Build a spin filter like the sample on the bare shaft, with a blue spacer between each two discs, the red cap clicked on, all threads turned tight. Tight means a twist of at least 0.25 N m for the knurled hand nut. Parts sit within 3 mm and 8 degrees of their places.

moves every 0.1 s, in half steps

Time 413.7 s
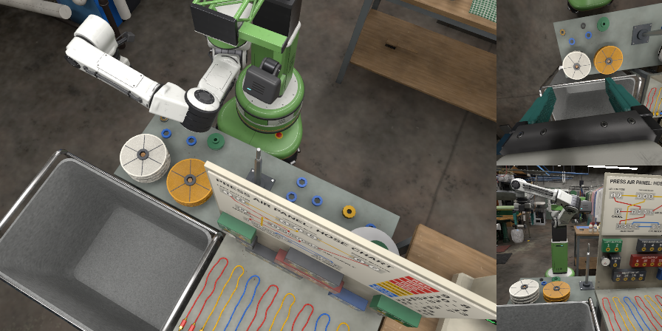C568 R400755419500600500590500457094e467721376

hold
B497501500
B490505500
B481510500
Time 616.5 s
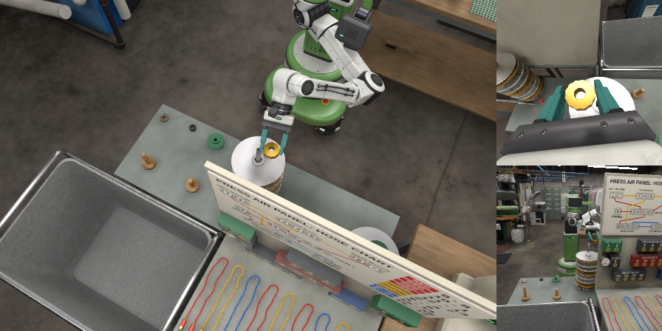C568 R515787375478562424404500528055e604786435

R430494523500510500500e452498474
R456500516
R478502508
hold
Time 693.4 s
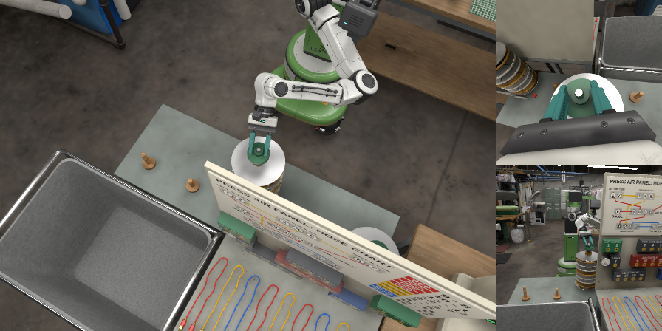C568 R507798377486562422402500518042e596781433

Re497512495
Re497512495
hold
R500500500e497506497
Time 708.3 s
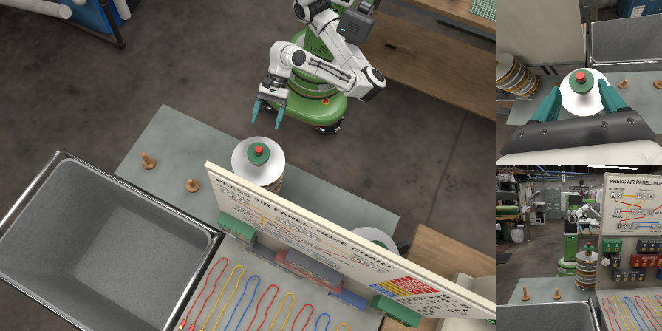C568 R513779395475561425405500532070e602778434

R500498503
hold
hold
hold
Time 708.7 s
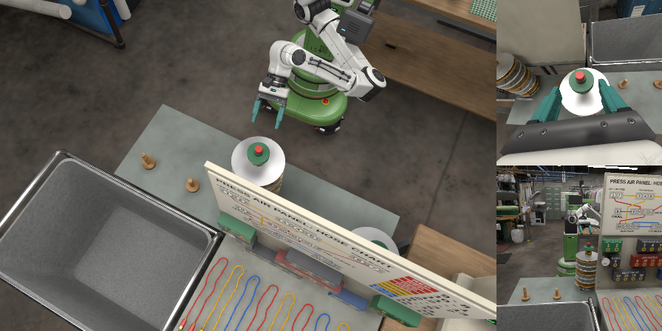C568 R513779395475562425405500532070e602778434

hold
hold
hold
hold
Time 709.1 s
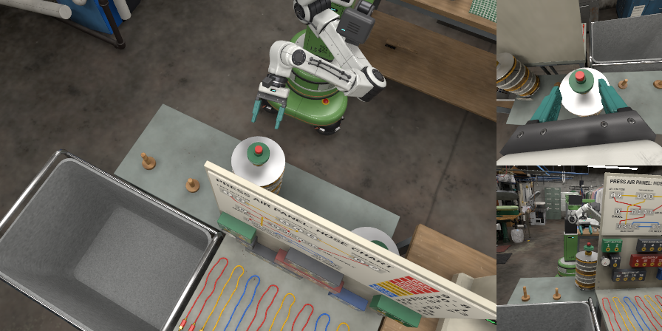C568 R513779395475562425405500532070e602778434

done
